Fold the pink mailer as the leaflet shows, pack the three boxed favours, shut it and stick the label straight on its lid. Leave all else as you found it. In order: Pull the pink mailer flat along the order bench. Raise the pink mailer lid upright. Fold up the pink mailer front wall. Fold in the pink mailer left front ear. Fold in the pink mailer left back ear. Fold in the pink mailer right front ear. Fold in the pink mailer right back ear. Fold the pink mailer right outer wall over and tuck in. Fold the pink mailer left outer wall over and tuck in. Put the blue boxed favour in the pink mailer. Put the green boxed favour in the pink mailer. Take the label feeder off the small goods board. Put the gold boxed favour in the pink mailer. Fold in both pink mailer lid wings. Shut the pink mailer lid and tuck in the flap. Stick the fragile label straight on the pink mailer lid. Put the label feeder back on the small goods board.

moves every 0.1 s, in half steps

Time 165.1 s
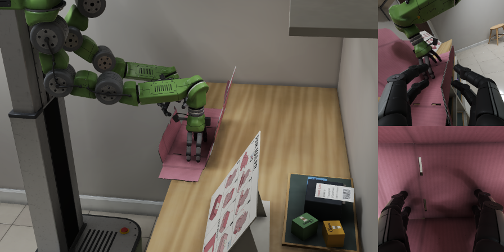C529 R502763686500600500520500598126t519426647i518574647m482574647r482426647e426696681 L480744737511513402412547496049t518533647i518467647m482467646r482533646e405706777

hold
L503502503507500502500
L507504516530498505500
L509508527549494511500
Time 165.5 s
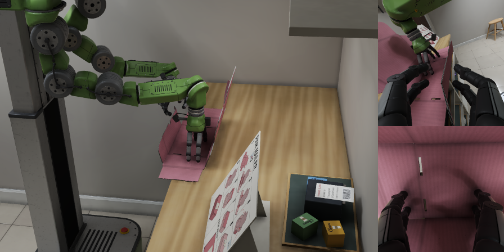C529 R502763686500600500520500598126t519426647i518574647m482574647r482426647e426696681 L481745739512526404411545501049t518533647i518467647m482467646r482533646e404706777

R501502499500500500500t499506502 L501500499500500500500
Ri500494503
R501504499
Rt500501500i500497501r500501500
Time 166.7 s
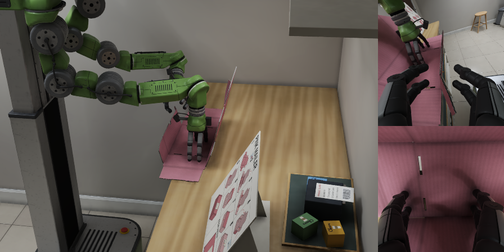C529 R503763686501600500520500598126t518428647i518571647m482572647r482427647e427696681 L481746743497546411406528518049t518533647i518467647m482467646r482533646e411702778

Rm500503499r500499499 L512504516533512521500
Ri500502500 L512504516535512519500
Ri500502500 L510504513535508514500
Rr500499500 L508508512536502510500
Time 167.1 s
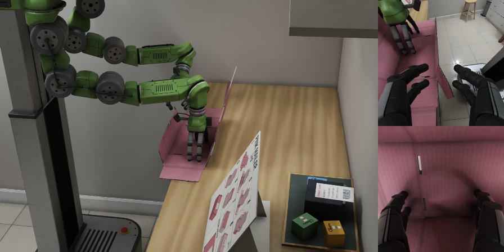C529 R503763686500600500520500598126t518427647i518573647m482573647r482426646e427696681 L483747747485565426405511529049t518533647i518467647m482467646r482533646e418697779

Rm500502500 L508510509538500505500
L508512509539500504500
Rr500499500 L508512509541500503500
R493530498i500502499m500501499 L508512512541500503500
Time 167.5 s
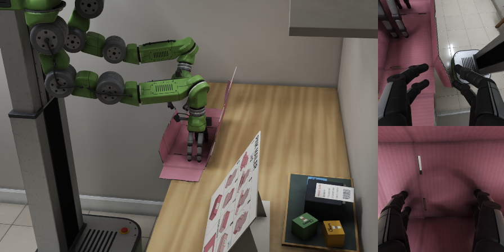C529 R503763686500600500520500598126t518426647i518574647m482574647r482426647e427696681 L484750750483581444405501530049t518533647i518467647m482467646r482533646e419696777

L507514510538498500500
L505516506537496495500
L506520503537494493500
L504522502536494488500
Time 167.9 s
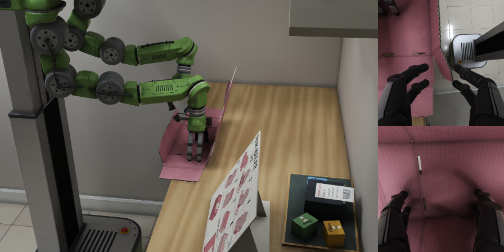C529 R503763686500600500520500598126t518426647i518574647m482574646r482426647e427696681 L485754753486593467404495527049t518533647i518467647m482467646r482533646e417696775

L504522502536494486500
L503522500536494486500
L504520499534494487500
L503518500529496490500
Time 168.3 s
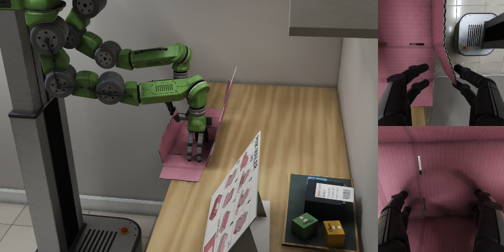C529 R503763686500600500520500598126t518426647i518574647m482574646r482426647e427696681 L486759754497600494402499522049t518533647i518467647m482467646r482533646e413700773

L504512499520498492500
hold
hold
L501500499
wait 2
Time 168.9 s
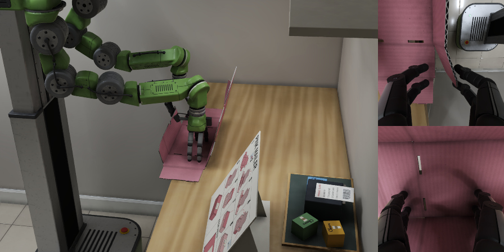C529 R503763686500600500520500598126t518426647i518574647m482574646r482426647e427696681 L486760755500600500402500521049t518533647i518467647m482467646r482533646e412701772

Rr500499499 L507500499
Rm500501500 L532502505500498500500
L562500508
Re493510498 L577496497e571500488
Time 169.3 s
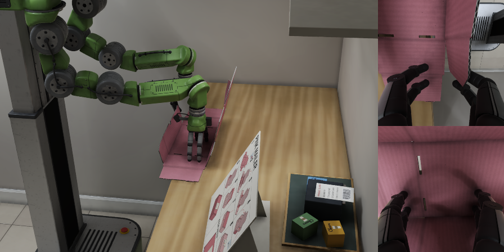C529 R503763686500600500521500598126t518426647i518574646m482574647r482426646e427696681 L494760756500600500402500520050t518533647i518467647m482467646r482533646e417700771

Rr500499500 L576490481
Ri500501500 L563486459
L549484441
L528488427
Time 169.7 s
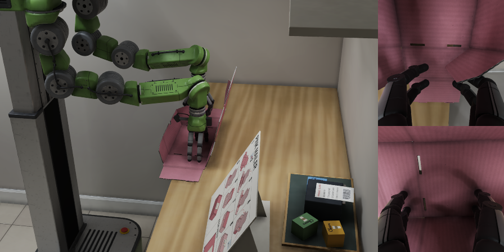C529 R503763686500600500520500598126t518426647i518574647m482574647r482425646e427696681 L506757747499600500402499520050t518533647i518467647m482467646r482533646e431698767

L507490422
Ri500500499 L484494425t500499500
L464498432
L446508446
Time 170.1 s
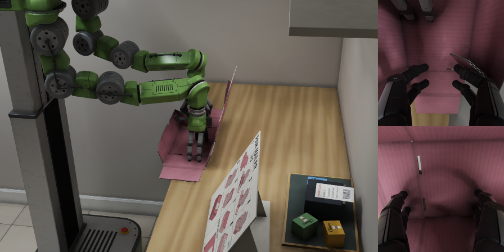C529 R503763686500600500521500598126t519426647i518574646m482574647r482425646e427696681 L503756734500600500402500520049t518532647i518467647m482467646r482533646e431696762

Rr500500501 L440516460
Ri500500501r500501501 L458516476
R492530497501500501500m500500499 L482508490
Rm500499500r500501500 Lt500501500
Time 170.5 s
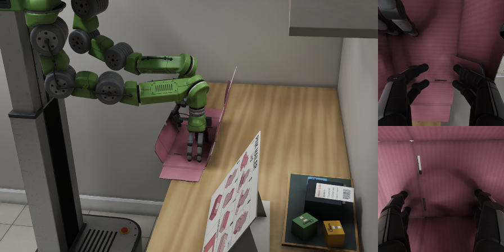C529 R503763686501600500521500598126t518426647i518575646m482574646r482426647e427696681 L494758729500600500402500520048t518532647i518467647m482467646r482533646e425698762

Rm500500501
Rm500500501
Lt500502500
Rm500499500
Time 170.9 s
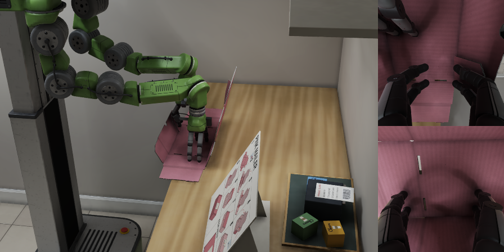C529 R503763686501600500521500598126t518426647i518575646m482575647r482426647e427696681 L494758729500600500402500520049t518532646i518467647m482467646r482533646e425698762

hold
hold
Ri500499501r500501500
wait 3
Ri500498500m500498501 L504500499
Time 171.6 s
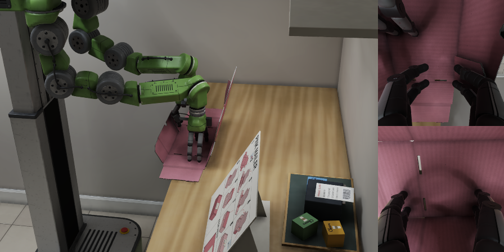C529 R503763686500600500521500598126t518426647i518575647m482575646r482426646e427696681 L494758729500600500402500520049t518533646i518467647m482467646r482533646e425698762

L514496503
L525492512
Rr500502501 L543486534
Ri500498501 L556482557
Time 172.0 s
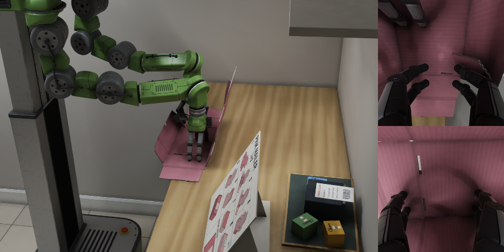C529 R503763686501600500521500598126t518426646i518575646m482574646r482426646e427696681 L500756734500600500402500520050t518533646i518467647m482467646r482533646e429697762

L551486581
L538498596500500494500t500499500
L535508596496500481500
L540512592495500469500
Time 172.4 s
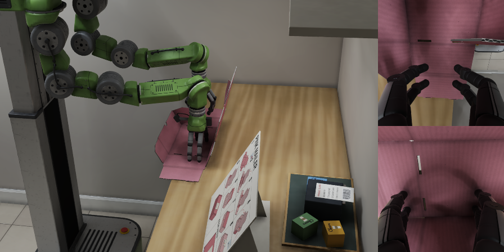C529 R503763686501600500521500598126t519426646i518575646m482574646r482426646e427696681 L508755751505600498402505520050t518533646i518467647m482467646r482533646e430698768

Ri500497502m500498501r500502502 L544514585494500462500
L551514575494500462500
L577510538496500476500
Rt500501500m500498501r500503501 L595506496
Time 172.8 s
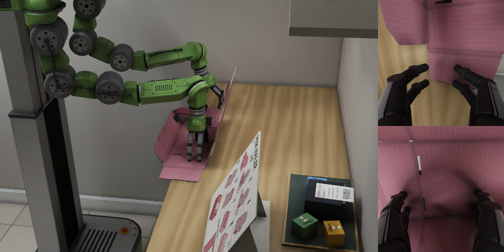C529 R503763686501600500521500598126t518425646i518574647m482574647r482425647e427696681 L520758765527596494406528519049t518533646i518467647m482467646r482533646e427704773

L575502454
L537502432
Ri500497501 L506500428
Rt499502501 L492500439500500500500
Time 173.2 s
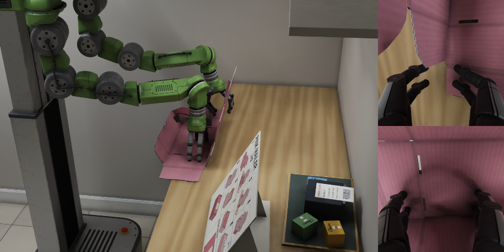C529 R503763686501600500520500598126t519426646i518575647m482574647r482425647e427696681 L529758753528596494406528519049t518533646i518467647m482467646r482533646e436701769

Rr500504501e496508498 L487502463502500511500e516496485
L486506485506500527500e541480486
Rt500503502 L489506497507500537500e560464488
Rm500497501e494514500 L483506499507500537500
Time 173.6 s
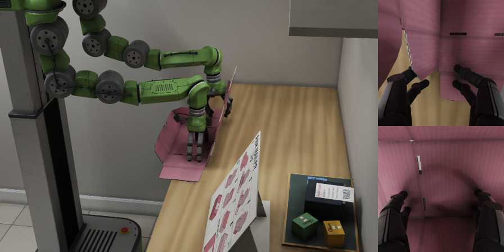C529 R503763686501600500521500598126t518426646i518575646m482575647r482426646e427695681 L526759750513599498403513520049t518533646i518467647m482467646r482533646e443697766

Ri500496502 L469500502506500530500
L453494503504500521500
Rt499503501 L441486493
L431482480501500504500
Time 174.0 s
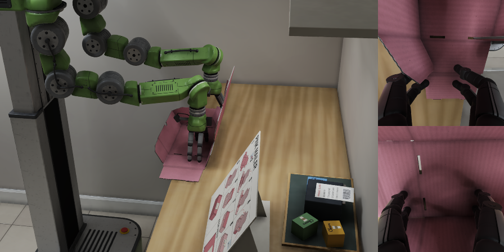C529 R503763686500600500520500598126t519426647i518575647m482574646r482426646e427695681 L515757750497600500402497520051t518533646i518466647m482467646r482533646e443694766

Ri500495501 L436482458
L452484443
Rm500496501 L477488429
L498492422i500503499
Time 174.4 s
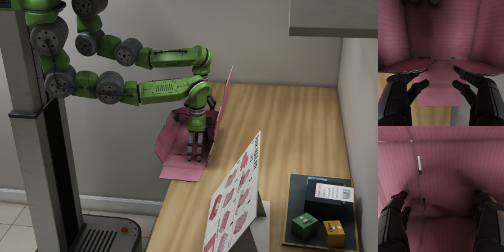C529 R503763686501600500521500598126t518426646i518574646m482574646r482426646e427696681 L506754738497600501402497520050t518533646i518467647m482467646r482533646e435694763

Ri500495502 L519502421
L532512429
L534518446
Ri500495503 L528518465
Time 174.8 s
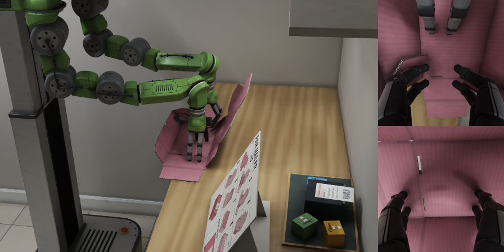C529 R503763686501600500521500598126t518426646i518575646m482574646r482426646e427696681 L511756727496600501402496520048t518533646i518469646m482467646r482533646e443691756

Rm500496502 L517514484i500499501
Ri500494503
hold
Li500499500
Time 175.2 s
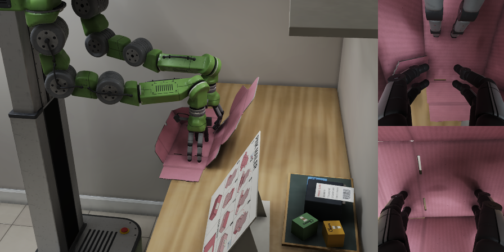C529 R503763686500600500521500598126t518426647i518575647m482574646r482426646e427695681 L513757725497600501402497520048t518533646i518468647m482467646r482533646e446691755

Li500499500
L500500500i500498500
Rr500504502 L493492510
L484480518
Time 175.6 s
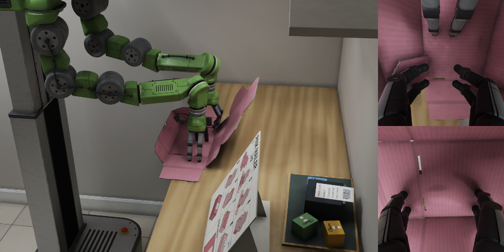C529 R503763686500600500521500598126t518426647i518575647m482574646r482426647e427695681 L512756726497600501402497520049t518533646i518468647m482467646r482533646e445691755

Rt499504502i500493502m500495502 L481456521
L483430516
L483410508
L483406502
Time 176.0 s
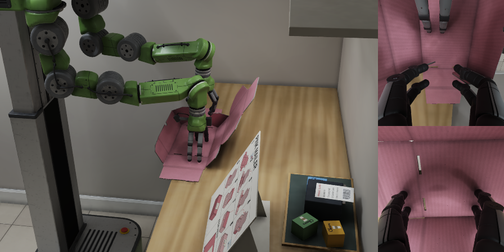C529 R503763686501600500521500598126t518426647i518574646m482574646r482426647e427696681 L508741729497600500402497520050t518533646i518467647m482467646r482533646e440687758

L489438500i500501500
Rt500504501 L496478498
hold
Ri500493503
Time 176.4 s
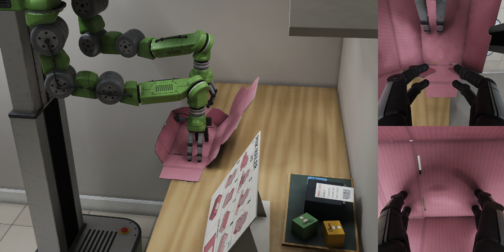C529 R503763686501600500521500598126t519425646i518574646m482574646r482426647e427696681 L507736729497600501402497520049t518533646i518468647m482467646r482533646e439683758

hold
L501500499
hold
Rr500505501 L503502500500516500500t500506500i500494500m500494500r500506500
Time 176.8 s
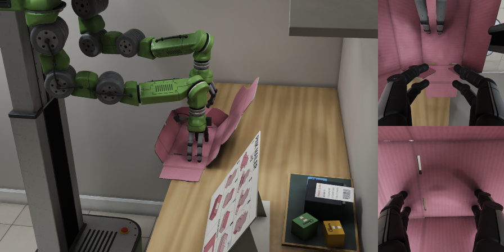C529 R503763686501600500521500598126t519426646i518574646m482574646r482426647e427696681 L507735729497600501402497521049t518533646i518468647m482467646r482533646e439682758

L503504503500546500500t500511500i500488500m500489500r500511500
Rt499504502 L504506507499570499500t500516500i500484500m500484500r500516500
L505506506499576499500t500513500i500487500m500487500r500513500
Ri500492503 L505508506499576499500i500492500
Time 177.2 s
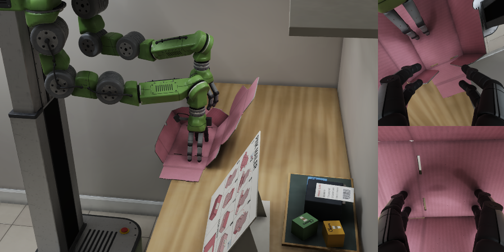C529 R503763686501600500521500598126t518426647i518574646m482574646r482426646e427696681 L508737731498600501423498564082t518549647i518452647m482452647r482548647e439685759

Rr500504502 L505506506499578499500m500496500
L504508507500578500500
L505506509500578500500
L505506509499578499500
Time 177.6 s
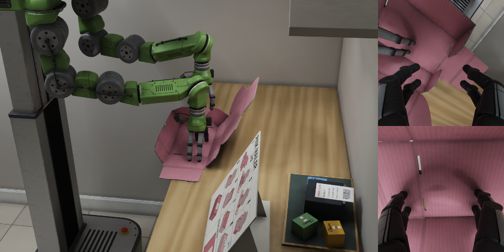C529 R503763686501600500521500598126t518426647i518574646m482574646r482426647e427696681 L509738733499600501469499595085t518551647i518450647m482450647r482550646e439689759

Rr500504502 L505506509497576500500
Rm500495502 L505506506499570499500
L506504503500560500500
L503504503500542500500
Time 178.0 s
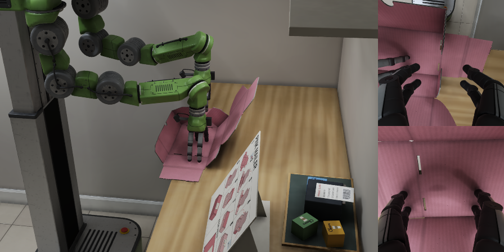C529 R503763686501600500521500598126t518425647i518574647m482574647r482426647e427696681 L509739734500600500512500599085t518551647i518450647m482449647r482550646e439692760

hold
L500502497500504500500
Ri500492503
R492530497
Rm500496502 L501502499
hold
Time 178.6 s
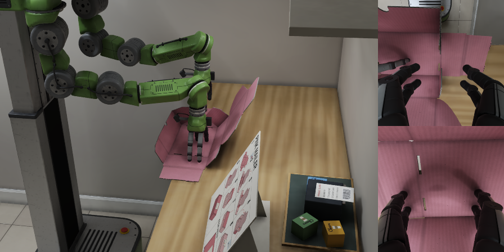C529 R503763686501600500521500598126t518425647i518574647m482574647r482426647e427696681 L509739735500600500520500598085t518551647i518450647m482449647r482550646e439693760

hold
hold
R490528498499500490500 L513528496
R487524498496500479500 L523552492
R487524498494498473500 L523552492
